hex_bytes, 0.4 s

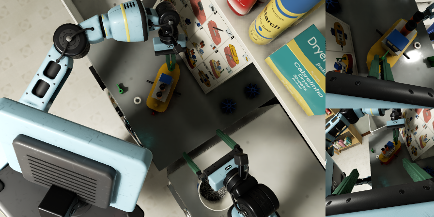R 115 752 -45, -51 60 62, 83 17 53, 110. L 30 980 243, 9 80 -59, -99 0 -14, 6. Base. Camera 1069, 0 100 8, 100 0 0

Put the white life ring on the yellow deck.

8008008008008008000007FC7FF7F0800800800CE9800800800
